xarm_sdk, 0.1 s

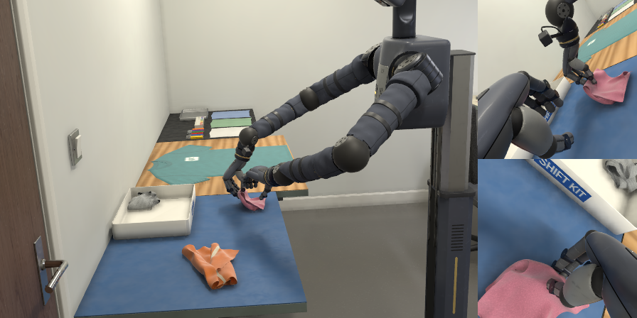R 595 -230 49, -28 1 -96, 96 0 -28, 0, tips 15 38 124, 20 52 125, 4 52 126, -13 47 122, -28 49 109. L 529 -12 132, 26 -48 -84, -41 73 -55, 39, tips 15 -20 125, 21 -74 125, 4 -73 125, -12 -73 121, -27 -75 109. Base. Camera 556 1844 748, 2 -97 -26, -100 0 -6
right.set_servo_cartesian([595.3, -229.7, 48.6, -163.6, -0.3, 89.7])
right.set_gripper_position(0)
right.move_thumb(14.7, 38.0, 123.5)
right.move_index(20.4, 52.1, 125.3)
right.move_middle(3.7, 51.9, 125.9)
right.move_ring(-12.6, 46.9, 121.9)
right.move_little(-28.0, 49.4, 109.2)
left.set_servo_cartesian([528.8, -12.0, 132.3, -147.0, -0.2, -150.8])
left.set_gripper_position(341)
left.move_thumb(15.3, -19.8, 124.6)
left.move_index(20.7, -73.6, 125.3)
left.move_middle(3.8, -73.1, 125.0)
left.move_ring(-12.2, -73.5, 121.3)
left.move_little(-27.3, -75.4, 109.0)
base.move(0.0, 0.0, 0.0)

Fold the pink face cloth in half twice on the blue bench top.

right.set_servo_cartesian([622.8, -229.9, 36.8, -160.6, 0.1, 89.7])
right.move_thumb(16.4, 53.7, 117.7)
right.move_index(19.9, 42.2, 121.3)
right.move_middle(4.3, 46.4, 123.3)
right.move_ring(-12.6, 46.8, 121.9)
right.move_little(-27.9, 50.2, 109.2)
left.set_servo_cartesian([537.0, -15.4, 130.4, -148.8, 0.0, -149.7])
left.set_gripper_position(344)
left.move_thumb(15.3, -19.6, 124.2)
left.move_middle(3.9, -73.1, 124.9)
left.move_little(-27.3, -75.6, 108.9)
